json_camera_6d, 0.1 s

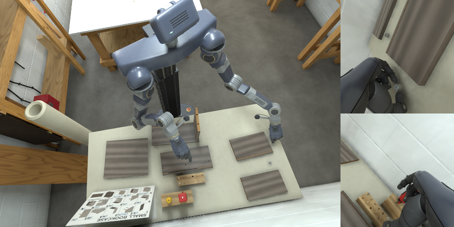R 86 223 972, 22 60 76, 45 63 -63, 51, tips 15 2 124, 15 92 126, 7 44 74, -10 40 66, -22 40 59. L 713 162 1234, 43 40 81, 11 -91 39, 12, tips 18 -28 107, 18 -66 108, 6 -44 74, -10 -40 66, -21 -39 60. Base. Camera 2031, -8 -40 -91
{"right": {"position": [0.086, 0.223, 0.972], "rotation": [0.867, -0.482, 0.127, 0.446, 0.634, -0.631], "gripper": 0.051, "thumb": [0.015, 0.002, 0.124], "index": [0.015, 0.092, 0.126], "middle": [0.007, 0.044, 0.074], "ring": [-0.010, 0.040, 0.066], "little": [-0.022, 0.040, 0.059]}, "left": {"position": [0.713, 0.162, 1.234], "rotation": [-0.897, 0.076, 0.435, 0.112, -0.914, 0.389], "gripper": 0.012, "thumb": [0.018, -0.028, 0.107], "index": [0.018, -0.066, 0.108], "middle": [0.006, -0.044, 0.074], "ring": [-0.010, -0.040, 0.066], "little": [-0.021, -0.039, 0.060]}, "base": [0.000, 0.000, 0.000]}

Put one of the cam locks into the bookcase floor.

{"right": {"position": [0.086, 0.223, 0.972], "rotation": [0.867, -0.482, 0.128, 0.446, 0.635, -0.631], "gripper": 0.051, "thumb": [0.015, 0.002, 0.124], "index": [0.015, 0.093, 0.126], "middle": [0.007, 0.044, 0.074], "ring": [-0.010, 0.040, 0.066], "little": [-0.022, 0.040, 0.059]}, "left": {"position": [0.713, 0.162, 1.234], "rotation": [-0.897, 0.075, 0.435, 0.112, -0.914, 0.389], "gripper": 0.006, "thumb": [0.018, -0.033, 0.106], "index": [0.018, -0.061, 0.108], "middle": [0.006, -0.044, 0.074], "ring": [-0.010, -0.040, 0.066], "little": [-0.021, -0.039, 0.060]}, "base": [0.000, 0.000, 0.000]}
